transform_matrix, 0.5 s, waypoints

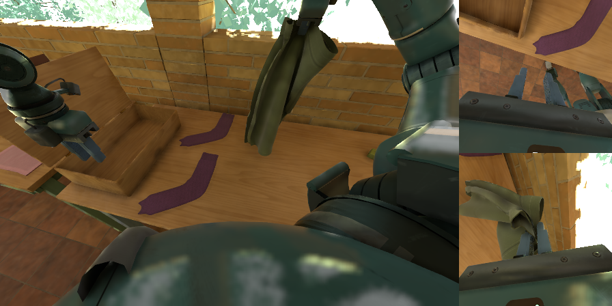R 444 -462 506, 49 -51 -71, 50 -50 71, 8. L 487 133 292, 0 0 -100, -61 -79 0, 32. Base. Head -30 48. Camera 98 -39 581, 58 -34 -74, -50 -87 0
right matrix: 0.716 0.502 0.486 0.444 0.698 -0.499 -0.513 -0.462 -0.015 0.706 -0.708 0.506; gripper: 0.008
left matrix: 0.792 -0.611 0.000 0.487 -0.611 -0.792 0.001 0.133 -0.001 -0.001 -1.000 0.292; gripper: 0.032
base: 0.000 0.000 0.000
head: -0.525 0.838

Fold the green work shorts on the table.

right matrix: 0.716 0.508 0.479 0.444 0.698 -0.507 -0.506 -0.463 -0.014 0.697 -0.717 0.506; gripper: 0.004
left matrix: 0.792 -0.611 0.000 0.486 -0.611 -0.792 0.002 0.133 -0.001 -0.001 -1.000 0.292
base: -0.020 0.006 -0.220
head: -0.522 0.839
